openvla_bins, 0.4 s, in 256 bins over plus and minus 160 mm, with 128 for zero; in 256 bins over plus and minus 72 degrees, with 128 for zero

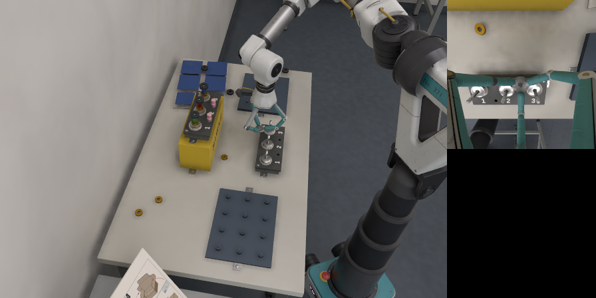R 129 -57 1430, -1 68 74, 64 -56 53, 27, tips 0 -20 166, 17 10 167, -17 9 167. Base. Camera 1063, 2 -67 -74

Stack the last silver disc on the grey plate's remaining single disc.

128 136 137 128 128 128 18 128 128 128 129 128 129 127 129 128 128 128 128
